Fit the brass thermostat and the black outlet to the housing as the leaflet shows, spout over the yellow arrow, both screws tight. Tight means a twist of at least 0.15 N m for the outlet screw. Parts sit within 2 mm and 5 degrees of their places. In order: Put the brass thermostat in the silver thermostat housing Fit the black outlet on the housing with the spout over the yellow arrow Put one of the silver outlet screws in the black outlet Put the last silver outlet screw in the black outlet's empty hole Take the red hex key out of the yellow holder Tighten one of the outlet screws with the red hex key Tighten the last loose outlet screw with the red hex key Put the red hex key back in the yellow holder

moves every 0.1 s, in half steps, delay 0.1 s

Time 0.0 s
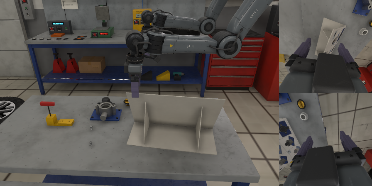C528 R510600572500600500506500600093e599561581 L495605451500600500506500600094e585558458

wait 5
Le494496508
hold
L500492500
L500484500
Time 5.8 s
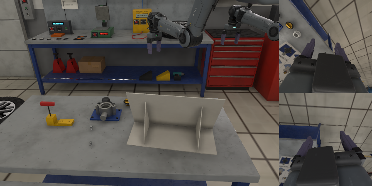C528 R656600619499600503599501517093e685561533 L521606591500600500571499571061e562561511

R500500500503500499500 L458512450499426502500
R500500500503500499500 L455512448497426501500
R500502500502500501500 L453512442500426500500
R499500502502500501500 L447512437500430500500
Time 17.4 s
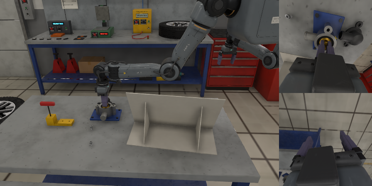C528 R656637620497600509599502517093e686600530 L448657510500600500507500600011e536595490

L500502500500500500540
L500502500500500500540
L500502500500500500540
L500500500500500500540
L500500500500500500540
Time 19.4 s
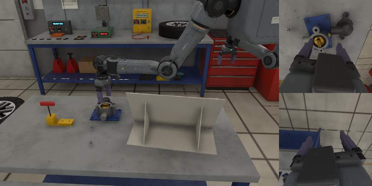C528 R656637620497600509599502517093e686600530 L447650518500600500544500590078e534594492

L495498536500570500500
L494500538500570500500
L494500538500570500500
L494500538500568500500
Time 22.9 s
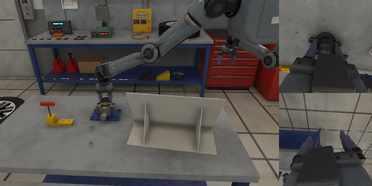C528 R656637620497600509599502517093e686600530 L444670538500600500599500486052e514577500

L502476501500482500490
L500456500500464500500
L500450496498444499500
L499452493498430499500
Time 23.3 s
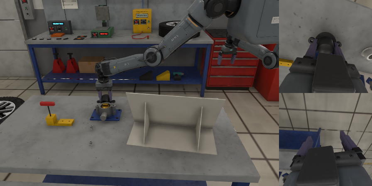C528 R656637620497600509599502517093e686600530 L444664538500600500600500506052e518581499

L500458491500424500500
L503464490500424500500
L502468487498424499500
L503470486498424499500
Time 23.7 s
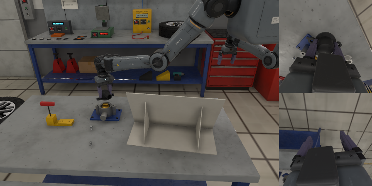C528 R656637620497600509599502517093e686600530 L444655536500600500580500560052e524586499

L502472483500424500500
L503476481500424500500
L503478481498424499500
L503478481498424499500
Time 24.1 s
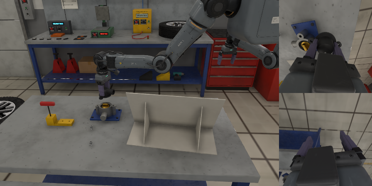C528 R656637620497600509599502517093e686600530 L445650533500600501539499592052e528589499

L503480477500424500500
L504482475500424500500
L505484473498424499500
L503486472498424499500
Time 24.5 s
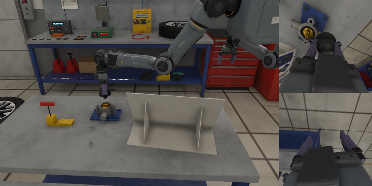C528 R656637620497600509599502517093e686600530 L446645527501600501474500597052e530591498

L502490470500424500500
L503492468500424500500
L507494465498424499500
L505496464498424499500
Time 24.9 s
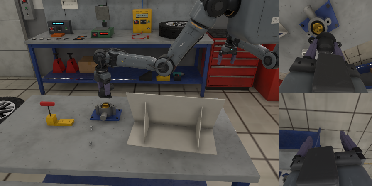C528 R656637620497600509599502517093e686600530 L446643521500600501429500571052e531592495

L505502460500424500500
L506508458500428500500
L505520469500448500500
L503526481498470499500
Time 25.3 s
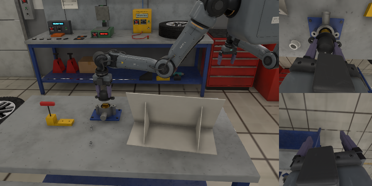C528 R656637620497600509599502517093e686600530 L448644511500600501401500516052e531592491

L501518494498486499500
hold
hold
L500498500
L500500500
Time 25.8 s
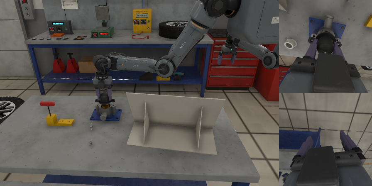C528 R656637620497600509599502517093e686600530 L448647510501600500400501506052e531592492

L498510499501502503500
L498522499
L500526500
L500522500
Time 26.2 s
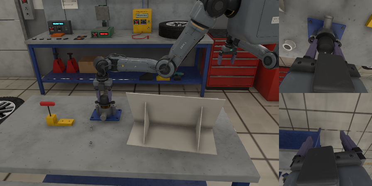C528 R656637620497600509599502517093e686600530 L448651510500600501400500507052e532593493

L498516499
L500512500
L500506500
hold
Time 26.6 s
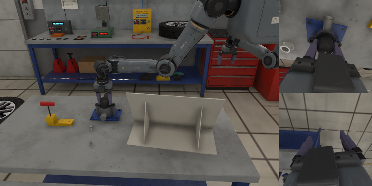C528 R656637620497600509599502517093e686600530 L448654510500600500400500507052e533593495

hold
L500502500500500500514
hold
hold
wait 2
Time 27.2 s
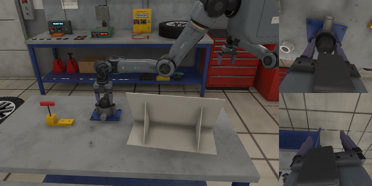C528 R656637620497600509599502517093e686600530 L448654510500600500400500507067e532593495

hold
L500486500
L500462500
L496448494500506500500
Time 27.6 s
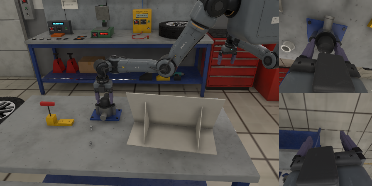C528 R656637620497600509599502517093e686600530 L448652510500600500400500507066e533593495

L492452485500520500500
L486468470500536500500
L480486452500554500500
L474498442500566500500
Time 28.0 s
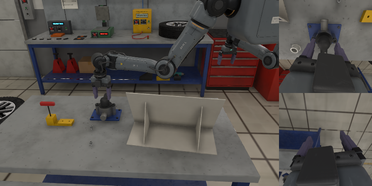C528 R656637620497600509599502517093e686600530 L446644506499600500402499522066e531593489

L474508442500572500500
L477516448500574500500
L479520449500574500500
L479522449500574500500
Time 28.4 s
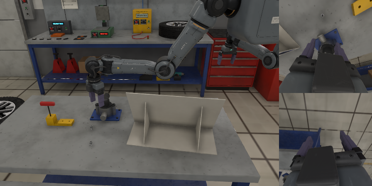C528 R656637620497600509599502517093e686600530 L440646493500600501433499574066e529592487

L476524450499574502500
L476530450499572502500
L477538448500568500500
L482542457500556500500
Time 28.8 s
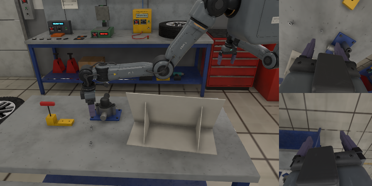C528 R656637620497600509599502517093e686600530 L435652481500600500483500599066e526590483

L489542474500534500500
L496532491500516500500
hold
L500502500499500502500
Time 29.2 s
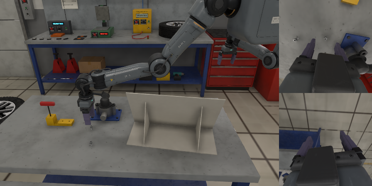C528 R656637620497600509599502517093e686600530 L433660476501600501507499600066e521586480

hold
hold
L500518500500500500463
L500536500
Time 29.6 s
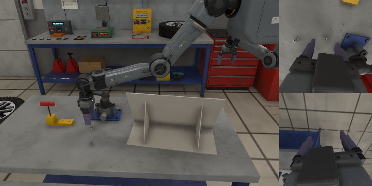C528 R656637620497600509599502517093e686600530 L433660476500600500506500600066e521586480

L502542501
L500538500
L500532500
L500522500
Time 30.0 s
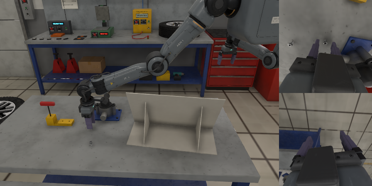C528 R656637620497600509599502517093e686600530 L433669476500600500507500600034e518584479

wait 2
L500500500
hold
L500500500500498500470
hold
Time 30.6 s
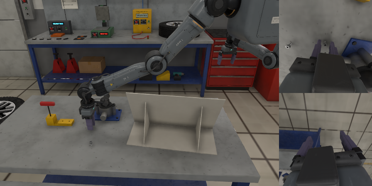C528 R656637620497600509599502517093e686600530 L433671476500600500507500600029e517583479

L500500500
hold
hold
hold
